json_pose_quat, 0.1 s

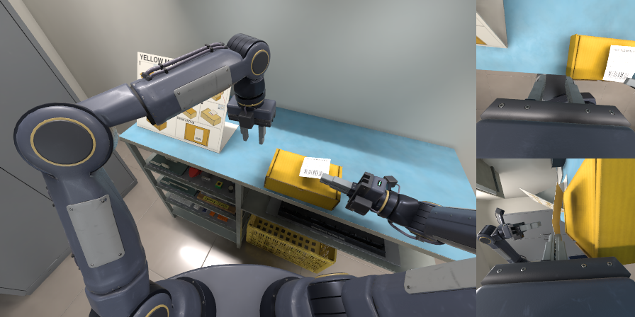R 345 -244 112, 57 81 -9, -5 -8 -100, 0. L 445 -46 176, 6 -12 -99, -39 -91 9, 38. Base. Head 0 49. Camera 50 -1 535, 66 0 -75, 0 -100 0
{"right": {"position": [0.345, -0.244, 0.112], "rotation": [0.643, -0.704, 0.221, -0.206], "gripper": 0.000}, "left": {"position": [0.445, -0.046, 0.176], "rotation": [0.054, 0.978, -0.199, 0.042], "gripper": 0.038}, "base": [0.000, 0.000, 0.000], "head": [-0.002, 0.849]}

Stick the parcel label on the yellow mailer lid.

{"right": {"position": [0.345, -0.244, 0.104], "gripper": 0.003}, "left": {"position": [0.443, -0.059, 0.174]}, "base": [0.000, 0.000, 0.001], "head": [-0.003, 0.850]}
